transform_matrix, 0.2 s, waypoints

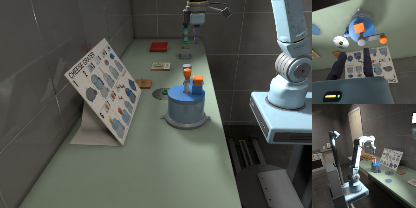R 482 210 318, -2 2 -100, 0 100 2, 43. Base. Camera 530 1034 536, 10 -87 -49, -99 -9 -4
matrix: -1.000 -0.002 -0.017 0.482 -0.002 1.000 0.019 0.210 0.017 0.019 -1.000 0.318; gripper: 0.043
base: 0.000 0.000 0.000

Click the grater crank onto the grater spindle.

done
